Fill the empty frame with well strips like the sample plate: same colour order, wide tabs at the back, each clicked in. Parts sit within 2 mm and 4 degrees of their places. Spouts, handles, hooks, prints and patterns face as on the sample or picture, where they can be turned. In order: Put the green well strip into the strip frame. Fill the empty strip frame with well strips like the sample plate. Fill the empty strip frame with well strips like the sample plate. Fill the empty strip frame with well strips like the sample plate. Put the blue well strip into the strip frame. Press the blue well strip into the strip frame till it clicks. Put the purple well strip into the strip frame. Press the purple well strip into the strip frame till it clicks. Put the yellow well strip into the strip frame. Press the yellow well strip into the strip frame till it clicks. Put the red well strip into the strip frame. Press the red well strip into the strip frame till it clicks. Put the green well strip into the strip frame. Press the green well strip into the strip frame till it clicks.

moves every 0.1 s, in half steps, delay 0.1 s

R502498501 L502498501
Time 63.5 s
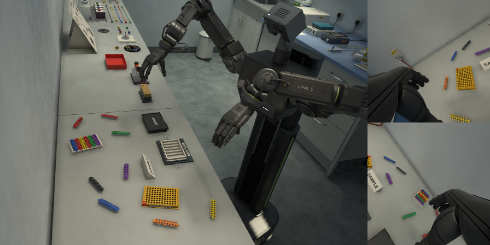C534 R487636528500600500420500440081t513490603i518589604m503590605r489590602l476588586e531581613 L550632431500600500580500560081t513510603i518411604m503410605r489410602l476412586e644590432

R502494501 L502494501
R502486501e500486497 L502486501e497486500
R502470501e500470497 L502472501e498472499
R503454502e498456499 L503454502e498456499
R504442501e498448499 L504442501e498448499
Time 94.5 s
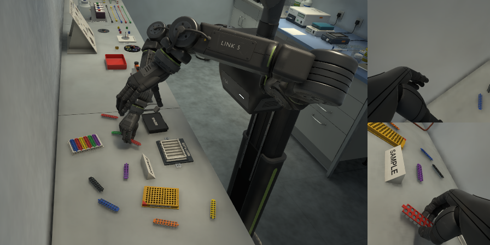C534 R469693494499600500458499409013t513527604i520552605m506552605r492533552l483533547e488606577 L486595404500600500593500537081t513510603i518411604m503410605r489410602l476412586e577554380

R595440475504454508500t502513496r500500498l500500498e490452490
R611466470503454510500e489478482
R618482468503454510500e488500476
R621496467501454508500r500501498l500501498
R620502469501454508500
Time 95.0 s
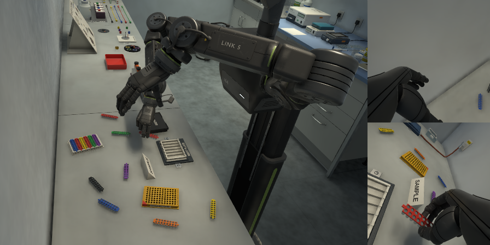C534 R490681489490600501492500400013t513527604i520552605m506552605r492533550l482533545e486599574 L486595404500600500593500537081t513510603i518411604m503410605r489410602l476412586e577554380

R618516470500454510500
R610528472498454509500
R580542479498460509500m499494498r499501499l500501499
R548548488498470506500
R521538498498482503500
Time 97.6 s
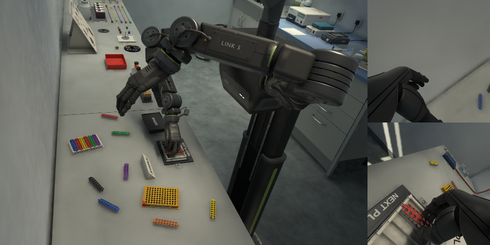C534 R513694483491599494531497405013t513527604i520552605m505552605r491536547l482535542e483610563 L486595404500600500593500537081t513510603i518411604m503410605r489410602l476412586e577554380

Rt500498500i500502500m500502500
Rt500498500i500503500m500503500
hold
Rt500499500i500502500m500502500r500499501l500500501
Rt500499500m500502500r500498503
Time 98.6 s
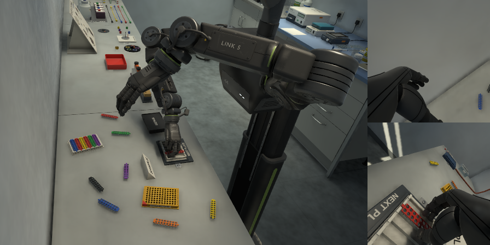C534 R513694483491599495531497405022t513522604i520557605m505557605r492534552l482532547e483610563 L486595404500600500593500537081t513510603i518411604m503410605r489410602l476412586e577554380

Rr500500503l500500502
hold
R503496502503500500500
R504492508507500498500r500500501
R507490515515502493500
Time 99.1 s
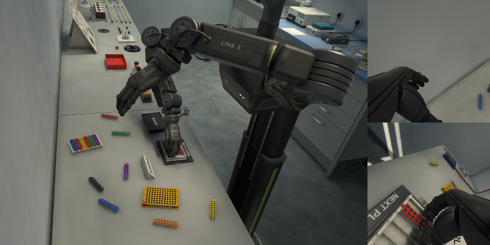C534 R513694483491600496531499405022t513522604i520557605m505557605r492534555l482533550e483609563 L486595404500600500593500537081t513510603i518411604m503410605r489410602l476412586e577554380

R508492523521502488500
R506496522523502489500
R506500519519500491500e488468472
R503506512512500494500e495490486
R504510508e501508496
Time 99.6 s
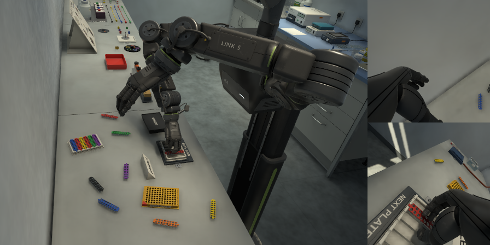C534 R514693487498600509530509405022t513522604i520557605m505557605r492534556l482533550e481602557 L486595404500600500593500537081t513510603i518411604m503410605r489410602l476412586e577554380

R502514504e503518502
R502518504e505524506
R502524504m501501501e505526504
R501526506i500502501m501502501e506528502
Rm501504502e504522501
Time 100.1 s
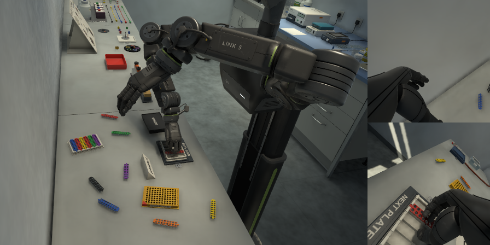C534 R515694487499600509531509405019t513522604i519554604m505554604r492534556l482533550e481605559 L487595404500600500593500537081t513510603i518411604m503410605r489410602l476412586e577554380

Ri500505502
R498522509i501506503m501506503
Ri501507503m501507503
Rm501508503
Ri501508503m501509503
Ri501509503m501510504
Ri501510503 Li501500500r500507501l500501501
Ri501511503m500511504 Lm501500500r500532497l501517506
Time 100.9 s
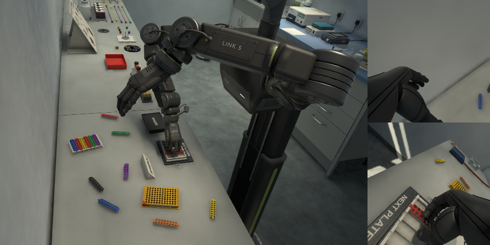C534 R515694487499600508531508405019t513522604i519554604m505554604r492534556l482533550e482605559 L486595404500600500593500537081t513510603i518411604m503410605r489410602l476412586e577554380

Ri502511503 Li502500500r501553476l505544499
Ri502512504m500512505 Lm502500500r502548460l506553476
Ri502512504 Lr502526458l504537460
Ri502513503m501513504 Lr500506474l501514465
Ri502513503m501513504 Lr500500489
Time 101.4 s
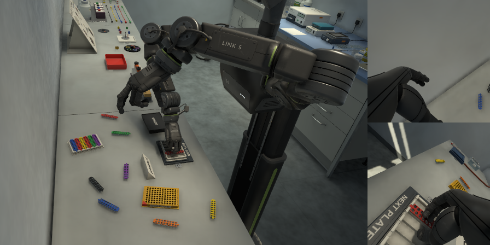C534 R515694487499600508531508405020t513522604i519554605m505555605r492534556l482533550e482605560 L486595404500600500593500537081t513510603i520411604m505410605r491467562l482468560e577554380

Ri503514502 Lr500499496l501500495
R498508506506502502500i503514502e502510504 L496512502500498500500t500495501i500508501m500506500l501500498
R497478508i503515502m501513503e504496515 L490534503500496500500t500489501i500514501m500511500
R485446514502506501500e510478544 L484564505500490500500t500489501i500514501m500512500
R465420527497510500500i500503500e522464575 L477594508500480500500t500487500i500511500m500512500
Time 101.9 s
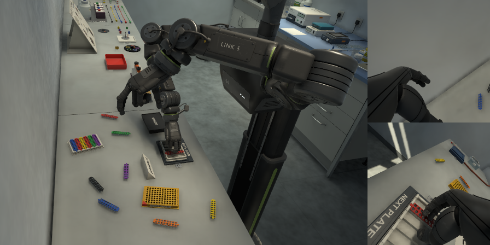C534 R514692488499600510530510405031t513522604i522566608m506565608r492534556l482533550e482604563 L485599404500600500592500539071t513504604i520421606m505418605r492466556l482467550e575555381

R442418545496514499500i498492498m499493498e535462600 L476618512500474500500t500488500i500511500m500512500
R422434562496516499500i498489498m499490497e548468610 L473628517499470502500t500488500i500511500m500512500
R406452570494516501500m499490497e555474605 L470634518499470502500t500487500i500511500m500512500
R396466575494516501500e555480590 L468636514499468502500t500490500i500505500m500507500
R394474576494516501500e553484576 L469638512500470500500t500497500i500504500m500505500e415570517
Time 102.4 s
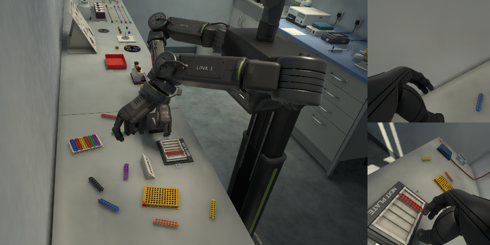C534 R499678498500600506520506402024t513522604i520558606m505558605r492534556l482533550e492597585 L479624407500600500583500556037t513486605i520438606m505436605r492466555l482467550e560560384

R396476575494516501500e548488563 L467636511500468500500t500497500m500503500e417582518
R397476573494516501500e544492552 L469636512500468500500t500496499i500504499m500503499e417588526
R398476572494516501500e536496539 L469636512499468502500t501482495i499510497m500509497r500500498l500500498e417584538
R409478567494514501500e529498528 L470636510499468502500t500497500i500502500m500502500r500501500l500499500e421586546
R425482554496512502500 L470636510500470503500t500503501i500497501m500499501l500500501e429590550
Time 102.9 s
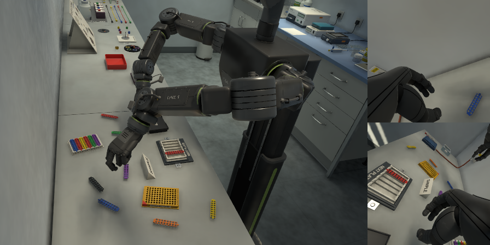C534 R478673513501600502509502400023t513522604i520557606m505557605r492534556l482533550e500596595 L472651409501600500569499572023t513478604i520443605m505441604r492466555l482467550e546574388

R450488538496508502500 L470634510500470503500r500500501l500500501e435596554
Re505502504 L473634510500470503500e442600559
L480622507499472502500e456594557
L489602505499476502500e469580549
L497570500499484502500
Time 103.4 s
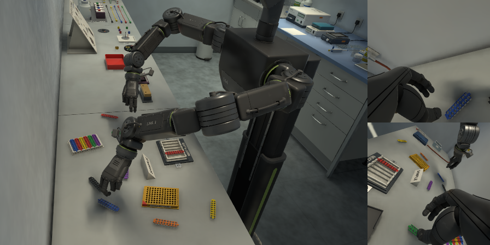C534 R467671520500600499503499400023t513522604i520557606m505557605r492534556l482533550e503596598 L465682411501600500550500587028t513481605i520440606m505441605r492466555l482467550e531597401

L501536498
L502514497500496500500
hold
hold
L503498500
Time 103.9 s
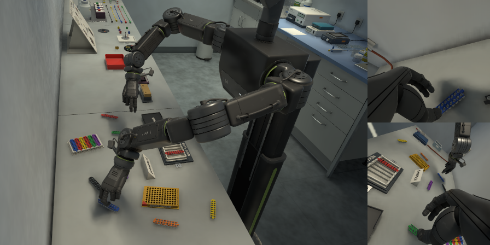C534 R468671520500600500503500400023t513522604i520557606m505557605r492534556l482533550e503596598 L465689411500600500544500590028t513481605i520440606m505441605r492466555l482467550e530601403

hold
hold
R503498500 L504498498
L504496498
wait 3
L503518500
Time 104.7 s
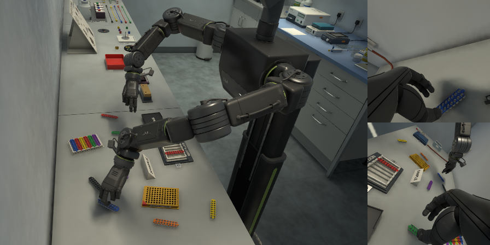C534 R468671520500600500503500400023t513522604i520557606m505557605r492534556l482533550e503596598 L465689411501600500544500590028t513481605i520440606m505441605r492466555l482467550e530601403

L503536500499502502500
L504546501e504548508
L503542500
L503534500
L504526498
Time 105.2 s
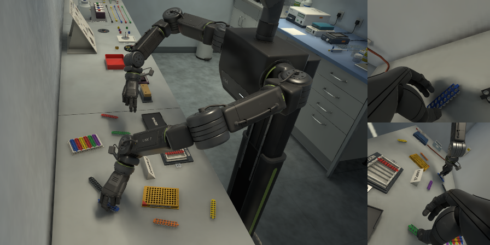C534 R468671520500600500503500400023t513522604i520557606m505557605r492534556l482533550e503596598 L465697411500600499545500589028t513481605i520440606m505441605r492466555l482467550e531608405

L503516500
L503510500
hold
hold
hold
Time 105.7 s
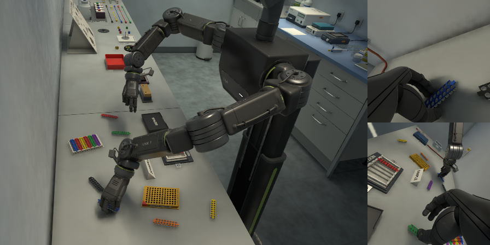C534 R468671520500600500503500400023t513522604i520557606m505557605r492534556l482533550e503596598 L465699412500600499545501589028t513481605i520440606m505441605r492466555l482467550e531610406

Lt500496500i500504500m500503500
Lt500494500i500506500m500505500
Lt500494500m500505500
Lt500495500i500506500m500505500
Lt500496500i500505500m500505500
Lt500499500i500501500m500501500
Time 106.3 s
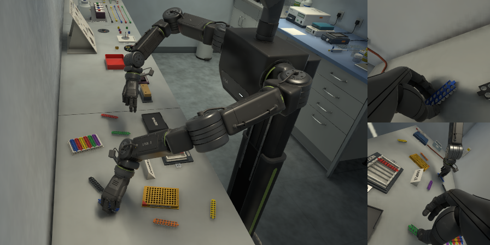C534 R468671520500600500503500400023t513522604i520557606m505557605r492534556l482533550e503596598 L465699412500600499545501589016t513475605i520447606m505446605r492466555l482467550e531610406

Lt500494498i500503499m500502499r500500499l500500499
Lt501488496i499505498m500504498r500500497l500500498
L503496500t501485495i499507497m500506497l501500498
L503482500500504500500l501500498
L504464501500512500500t501486495i499508497m499508497r500500498l501499498
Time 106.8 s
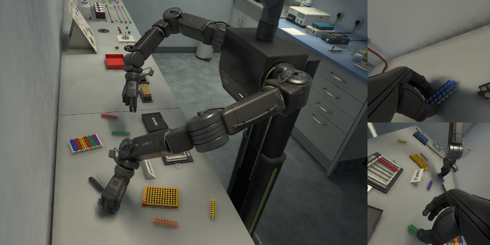C534 R468671520500600500503500400023t513522604i520557606m505557605r492534556l482533550e503596598 L465699412500600499546501589013t513473604i520448605m506447605r492466553l482467548e531610405

L506446505500528500500i499508498r500500498
L513436512500542497500m499507498r500500498l500500498
L526430529498556496500t502486496r500500498l500500498e528454448
L540432547498566496500e533452448
L553446566497572498500r500500498l500500498e533458455
